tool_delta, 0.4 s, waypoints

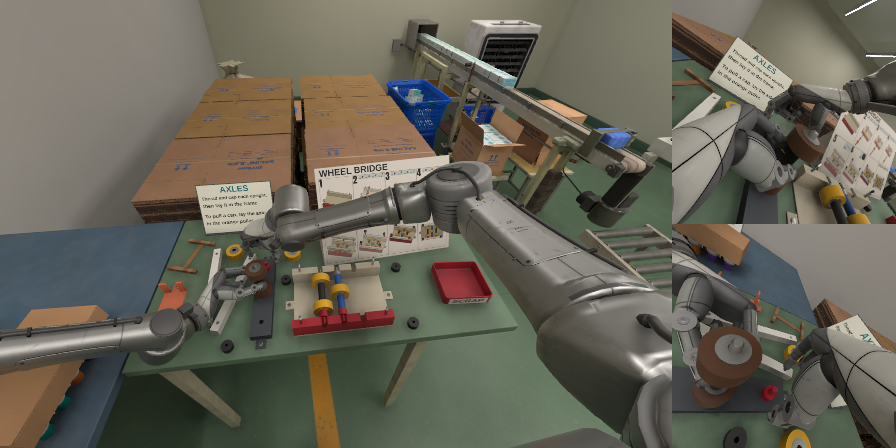R -206 591 484, 0 100 0, -95 0 32, 40, tips 12 13 134, 16 91 135, 7 47 76, -11 45 68. L -199 583 399, 89 29 35, 37 0 -93, 12, tips 16 -36 134, 25 -63 135, 7 -65 135, -11 -47 60. Base. Camera 664, 0 69 72, 100 0 0

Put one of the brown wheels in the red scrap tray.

R510496409500500508499t500500500i500498500m500500504r500499503 L500500500500500500488t496483494i499508497m499506497r500500500 B500500500
